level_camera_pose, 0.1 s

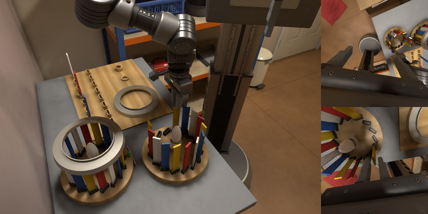R 60 564 630, 0 100 0, -45 0 89, 20. L 289 214 460, 0 100 0, -99 0 14, 110. Base. Camera 759, 0 68 73, 100 0 0
R515641408500600500455500589020 L572553365500600500401500514110 B500500500

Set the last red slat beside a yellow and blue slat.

R508634409500600500448500586020
